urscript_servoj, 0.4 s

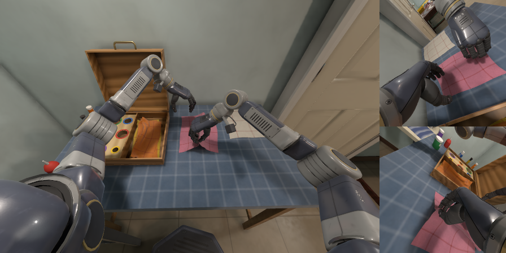R joints 11 74 -71 69 97 -76 -49, 481 70 61, -1 0 -100, -21 98 0, 0, tips 15 45 121, 20 59 124, 4 58 124, -13 56 122, -28 57 109. L joints 32 78 -57 56 91 -88 -53, 606 180 115, 0 0 -100, -30 95 0, 60, tips 15 -9 125, 21 -84 125, 4 -84 125, -13 -85 121, -28 -87 109. Torso joints 471. Base. Head 14 46. Camera 113 21 533, 67 17 -72, 25 -97 0
servoj([0.1973, 1.2998, -1.2467, 1.2103, 1.6863, -1.3327, -0.8622]) # right
rq_move(255) # right
set_thumb([0.015, 0.045, 0.121]) # right
set_index([0.020, 0.059, 0.124]) # right
set_middle([0.004, 0.058, 0.124]) # right
set_ring([-0.013, 0.056, 0.122]) # right
set_little([-0.028, 0.057, 0.109]) # right
servoj([0.5651, 1.3611, -0.9932, 0.9739, 1.5807, -1.5285, -0.9283]) # left
rq_move(96) # left
set_thumb([0.015, -0.009, 0.125]) # left
set_index([0.021, -0.084, 0.125]) # left
set_middle([0.004, -0.084, 0.125]) # left
set_ring([-0.013, -0.085, 0.121]) # left
set_little([-0.028, -0.087, 0.109]) # left
set_torso([0.471])
set_base([0.000, 0.000, 0.0000])
set_head([0.2483, 0.8003])

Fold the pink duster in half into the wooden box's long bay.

servoj([0.2275, 1.2906, -1.2478, 1.2829, 1.6787, -1.3401, -0.8262]) # right
set_thumb([0.016, 0.049, 0.120]) # right
set_index([0.021, 0.054, 0.123]) # right
set_middle([0.004, 0.057, 0.123]) # right
set_ring([-0.013, 0.055, 0.122]) # right
set_little([-0.028, 0.058, 0.109]) # right
servoj([0.4548, 1.3517, -0.9940, 0.8960, 1.5526, -1.4718, -0.9380]) # left
rq_move(90) # left
set_thumb([0.015, -0.008, 0.125]) # left
set_index([0.021, -0.086, 0.125]) # left
set_middle([0.004, -0.085, 0.125]) # left
set_ring([-0.013, -0.087, 0.121]) # left
set_little([-0.028, -0.088, 0.109]) # left
set_base([0.000, 0.000, 0.0002])
